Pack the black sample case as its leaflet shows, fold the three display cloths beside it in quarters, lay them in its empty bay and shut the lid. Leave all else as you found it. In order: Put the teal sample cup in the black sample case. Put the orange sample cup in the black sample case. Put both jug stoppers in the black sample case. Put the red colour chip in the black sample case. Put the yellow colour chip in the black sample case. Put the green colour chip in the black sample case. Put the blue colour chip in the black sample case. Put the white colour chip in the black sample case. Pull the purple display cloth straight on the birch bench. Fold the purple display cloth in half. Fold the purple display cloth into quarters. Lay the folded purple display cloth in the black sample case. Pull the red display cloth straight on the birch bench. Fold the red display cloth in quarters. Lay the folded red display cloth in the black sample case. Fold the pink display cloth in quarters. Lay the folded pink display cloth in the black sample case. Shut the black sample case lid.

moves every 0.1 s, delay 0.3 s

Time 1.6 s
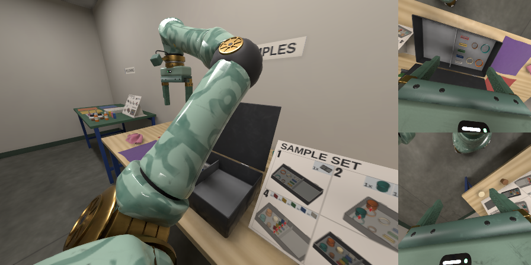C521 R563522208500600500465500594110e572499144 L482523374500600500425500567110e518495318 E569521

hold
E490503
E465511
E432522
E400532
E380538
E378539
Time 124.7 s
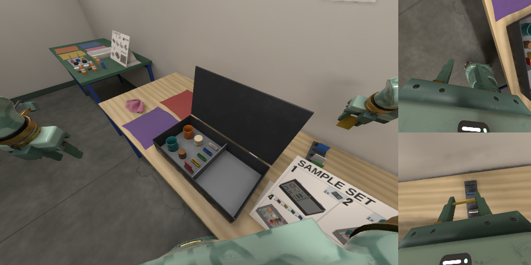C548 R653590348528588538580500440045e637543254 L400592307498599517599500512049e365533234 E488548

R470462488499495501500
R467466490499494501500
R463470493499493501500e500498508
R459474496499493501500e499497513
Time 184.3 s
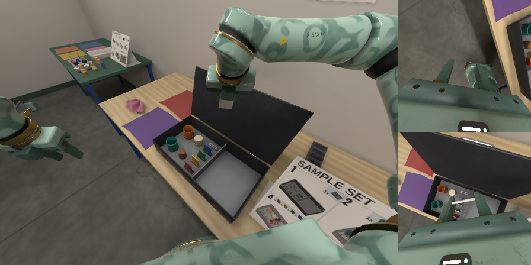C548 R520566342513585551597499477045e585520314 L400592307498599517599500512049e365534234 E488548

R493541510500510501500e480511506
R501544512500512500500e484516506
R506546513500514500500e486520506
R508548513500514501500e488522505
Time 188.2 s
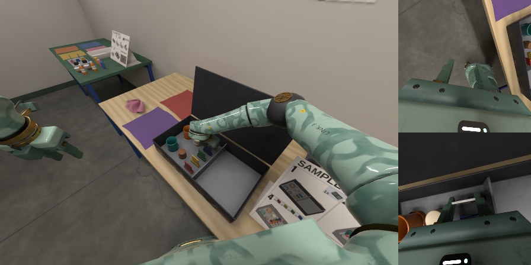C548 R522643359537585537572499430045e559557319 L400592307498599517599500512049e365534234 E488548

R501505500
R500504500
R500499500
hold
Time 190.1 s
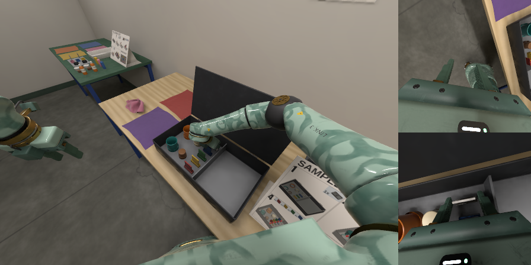C548 R522644359537585537572499430059e558558319 L400592307498599517599500512049e365534234 E488548

R498476498500499500500 L502499500500498500500
R497470496499498501500 L503499500500496500500
R495465494499497501500 L504499501499493500500
R493462492498495501500 L506498501499491500500
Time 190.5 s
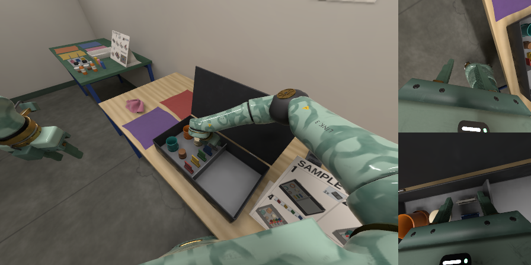C548 R521636359537585538572500431059e560552320 L400592307498599517599500514049e365534234 E488548

R491462490497493502500 L507498501498489500500
R491463489496491502500 L507498502498487499500
R492465488495490502500 L507498502498487499500
R493469487495488502500 L507498502499487500500
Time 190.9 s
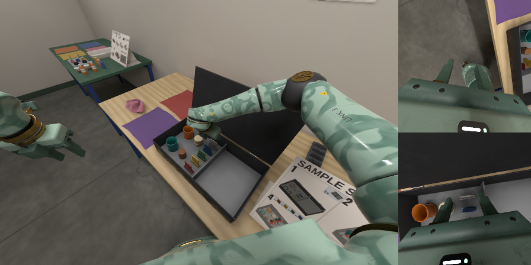C548 R518621356531587538577500437059e564541321 L402591307496599515596500526049e366533237 E488548

R494473486494486502500 L507498501499488500500
R496477486494485502500 L507498501499489499500
R498479486494484502500 L506499501498490499500
R499480486493484502500 L506499501498490499500
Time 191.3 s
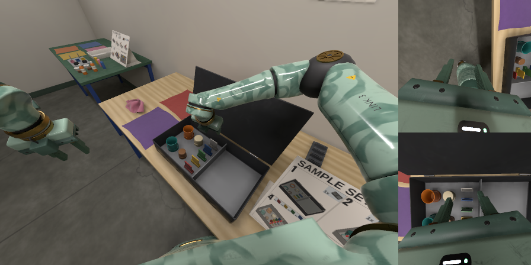C548 R515607350522590537588499452059e570532320 L405591308494599512590500545049e367532242 E488548

R499481486493484501500 L506498501499490499500
R499481486493484501500 L505498501499490499500
R498480486493483502500 L505498501499490499500
R499482486493483502500 L505498501499491499500
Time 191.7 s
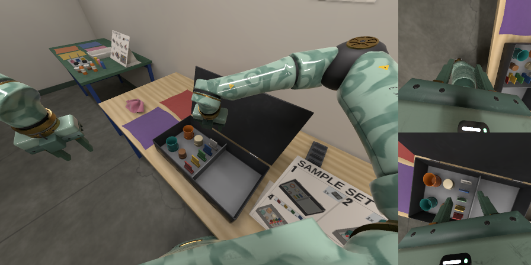C548 R514598344511594532597497475059e577527318 L408590309494599508582500558049e368532245 E488548

R500483487494484501500 L506499501499491499500
R501486488495484500500 L506499501499490499500
R502488491495483500500 L506499501499490499500
R502491492496483499500 L506498501499491499500
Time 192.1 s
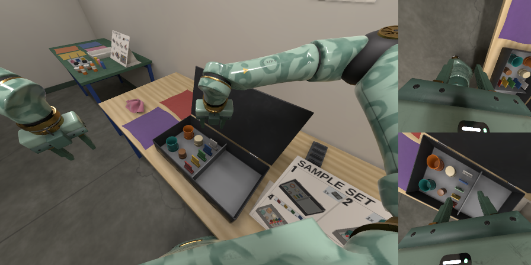C548 R514590338501597525600498500059e583523315 L410590309495600506572500569049e369532248 E488548

R503493494496483498500 L506498501499491499500
R504494495497483498500 L505498501500491499500
R505495497497483498500 L505499501500491499500
R505496497498482498500 L505499501500491500500
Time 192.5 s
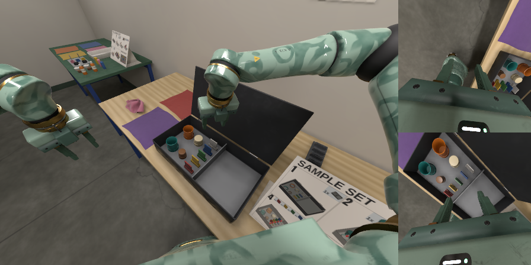C548 R515586335497598519597498526059e586521314 L412589310496600504561500579049e371532250 E488548

R505497497498482498500 L506498502500491500500
R505497496498483498500 L506498502499491499500
R505496496497483498500 L506499501499491499500
R505496496497483498500 L505499501500491499500
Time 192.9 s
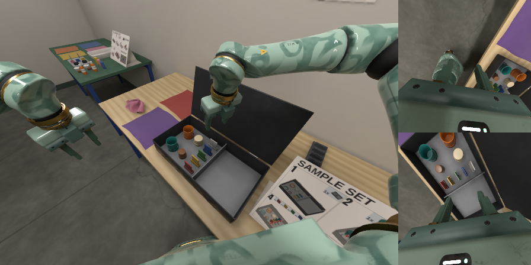C548 R517584334496599515586496551059e589519312 L415589311496600503550499587049e372533252 E488548

R505496496498483498500 L505498501500491499500
R505496497498482498500 L506498501500491499500
R505496497498482498500 L506498502500491499500e503498505
R505497496497483498500 L505499502500491499500e503498505
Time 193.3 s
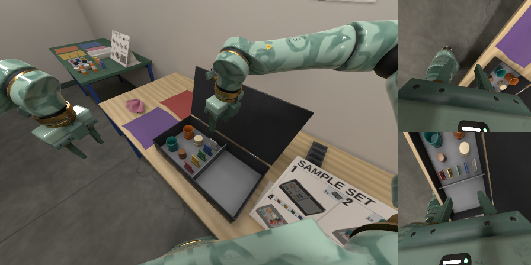C548 R519583332495599510570496571059e591518311 L417588311497600502538500593049e373533254 E488548

R505497496497483497500e501493497 L505498501500490499500e503499503
R505496497498483497500 L506498501499490499500
R505495496498483498500 L506498501499491499500
R505497496498484498500 L505499501500492499500
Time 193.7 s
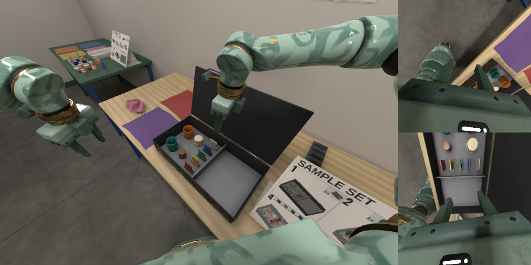C548 R521582331497600505548497587059e592516310 L419588312498600501524499597049e373532256 E488548

R505497497498485498500 L504499501500493499500
R504497498498488498500 L504499501500494500500
R503497498499491499500 L503499500500495500500
R502498498499494500500 L502499500500497499500
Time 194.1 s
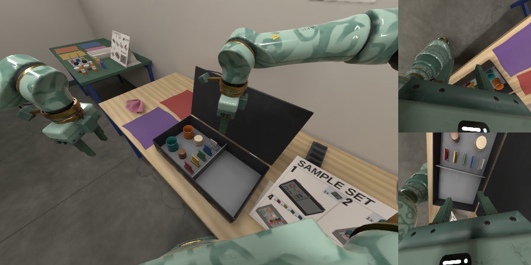C548 R523580330499600502525498597059e592514309 L421587313500600500512500599049e374533258 E488548

R501499499499496500500 L501499500500498499500
L501500500500499500500
hold
hold
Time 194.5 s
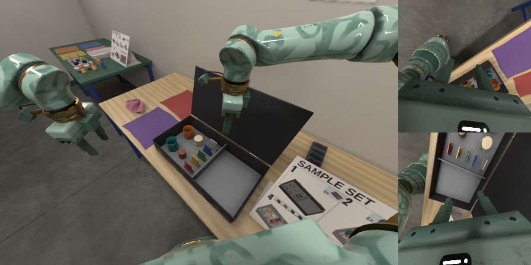C548 R524580329500600500515500599059e592514309 L422587313500600500506500600049e375533258 E488548

L500499499
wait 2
B500501499
B502505496
B503511492
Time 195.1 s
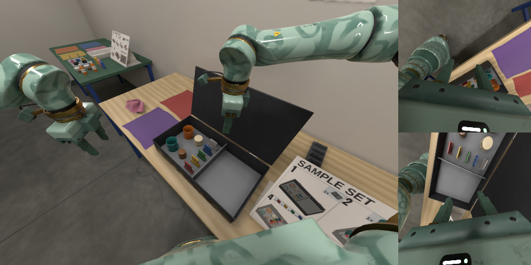C548 R524580329500600500515500599059e592514309 L423587313500600500506500600049e375533258 E488548

B505517488
B507522484
B509527480
B510533476
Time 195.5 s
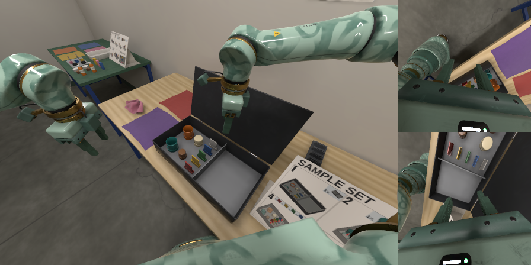C548 R524580329500600500515500599059e591514308 L422587313500600500506500600049e373533259 E488548

B512538472
B514542468
B515547465
R500500500 B517551462
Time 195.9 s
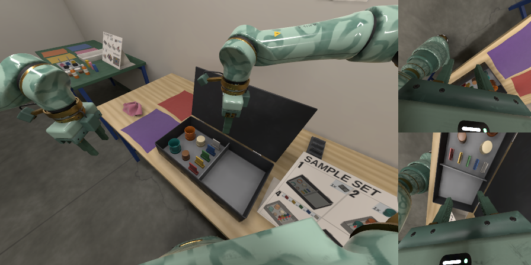C548 R524580329500600500515500599059e590514308 L422587313500600500506500600049e373533260 E488548

B518555459
B519558457
B521561455
B522564453
